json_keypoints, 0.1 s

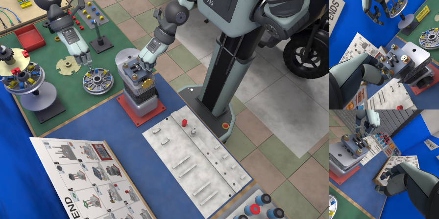R 612 -80 294, -1 0 -100, 0 100 0, 10, tips 12 23 104, 13 56 105, 6 36 62, -9 34 55. L 447 30 260, -1 0 -100, -100 -7 1, 2, tips 13 -28 104, 14 -49 105, 5 -37 58, -8 -34 51. Base. Camera 723 452 880, -31 -37 -88, -80 59 4
{"right": {"points": [613.4, -80.7, 413.8, 612.4, -95.5, 293.8, 612.3, -65.2, 293.9], "thumb": [12.3, 23.0, 104.3], "index": [13.0, 55.5, 105.3], "middle": [5.6, 36.4, 62.1], "ring": [-8.5, 33.6, 55.3]}, "left": {"points": [448.1, 30.1, 380.2, 436.0, 29.4, 260.3, 458.2, 31.0, 260.2], "thumb": [13.0, -28.0, 104.2], "index": [13.8, -48.8, 104.9], "middle": [5.5, -37.0, 57.7], "ring": [-8.4, -33.7, 51.0]}, "base": [0.0, 0.0, 0.000]}

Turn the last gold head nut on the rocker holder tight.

{"right": {"points": [614.4, -79.9, 413.4, 613.2, -94.7, 293.4, 613.1, -64.9, 293.4], "thumb": [12.0, 22.7, 104.5], "index": [12.9, 55.4, 105.2], "middle": [5.5, 36.4, 61.5], "ring": [-8.6, 33.6, 55.4]}, "left": {"points": [448.1, 31.7, 380.5, 438.9, 35.8, 260.6, 457.3, 28.1, 260.5], "thumb": [13.5, -37.8, 100.7], "index": [15.2, -38.9, 100.8], "middle": [5.5, -37.0, 54.7], "ring": [-8.4, -33.7, 49.0]}}
